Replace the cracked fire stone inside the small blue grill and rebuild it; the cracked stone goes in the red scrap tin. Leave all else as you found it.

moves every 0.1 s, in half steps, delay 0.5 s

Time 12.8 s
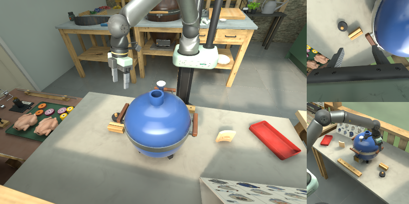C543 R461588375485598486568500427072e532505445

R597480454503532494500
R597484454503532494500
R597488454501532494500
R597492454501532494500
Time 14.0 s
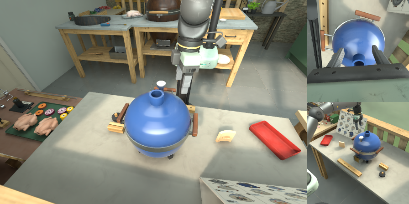C543 R525573345494600500502500400072e558516430

R528504484500510498500
R513502492
hold
hold
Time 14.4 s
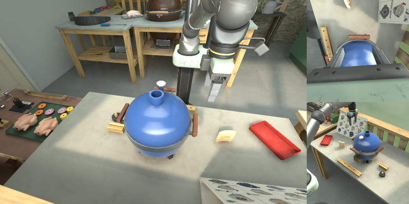C543 R544575335499600500481500402072e561526423

B500499500
B500493500
B500480500
B500466500
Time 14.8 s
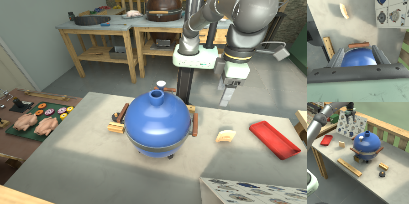C543 R550575333500600500474500403072e561530421

B500454500
B500446499
B500441499
B500440500
